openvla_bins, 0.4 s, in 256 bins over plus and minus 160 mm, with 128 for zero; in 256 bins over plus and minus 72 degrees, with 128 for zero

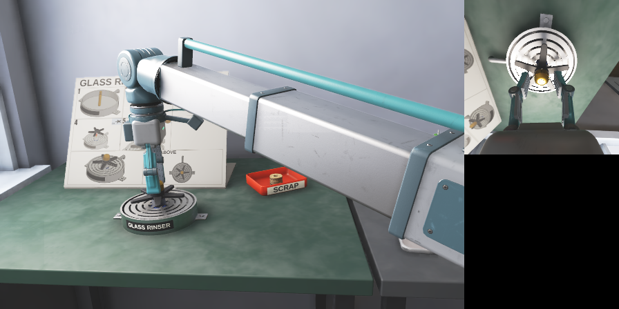R -154 55 816, 6 95 29, 0 29 -96, 46. Base. Camera 362, -6 -95 -29

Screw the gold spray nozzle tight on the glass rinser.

128 104 119 128 128 128 241 128 128 128
